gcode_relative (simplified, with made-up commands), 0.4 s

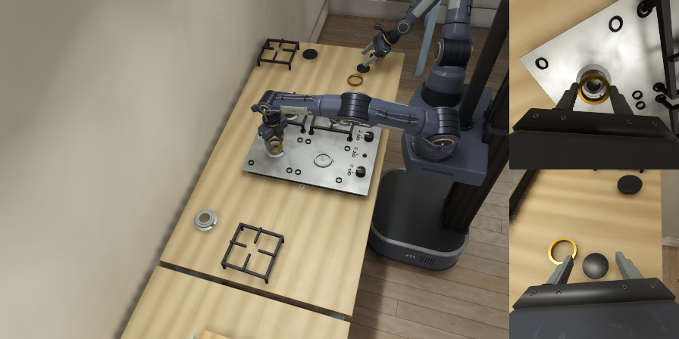R 409 -325 888, 65 19 -73, 28 -96 0, 77. L 642 291 914, 0 0 -100, -48 -88 0, 56. Base. Camera 201 1274 2180, 30 -53 -80, -93 -35 -12

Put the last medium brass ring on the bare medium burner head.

T1 G91 G1 X1.5 Y0.8 Z-40.2
T2 G91 G1 X-0.2 Y0.0 Z-15.1 A0.0 B0.0 C0.0 S42.1
